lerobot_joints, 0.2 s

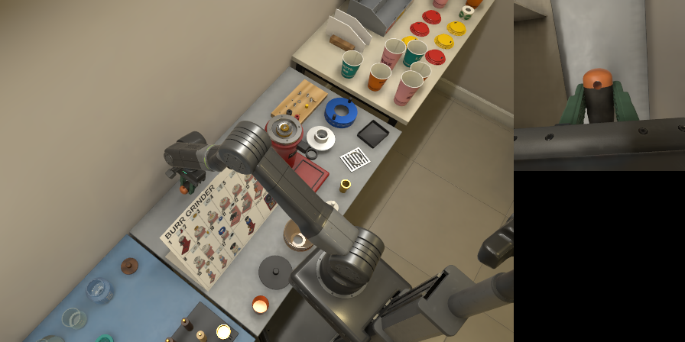R joints -15 63 65 20 52 -95, 650 154 113, -4 27 -96, 99 14 0, 31. Torso joints 532. Base. Camera 37 448 1450, 32 -35 -88, -69 -73 3
{"j1.pos": -14.8, "j2.pos": 63.5, "j3.pos": 64.7, "j4.pos": 19.9, "j5.pos": 51.6, "j6.pos": -95.5, "grip.pos": 29, "t1.pos": 531.8, "forward.pos": 0.0, "left.pos": 0.0, "turn_left.pos": 0.0}

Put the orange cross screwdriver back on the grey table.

{"j1.pos": -15.2, "j2.pos": 67.9, "j3.pos": 63.5, "j4.pos": 20.7, "j5.pos": 48.2, "j6.pos": -96.2, "grip.pos": 0, "t1.pos": 531.9, "forward.pos": -0.2, "left.pos": 0.0, "turn_left.pos": 0.0}
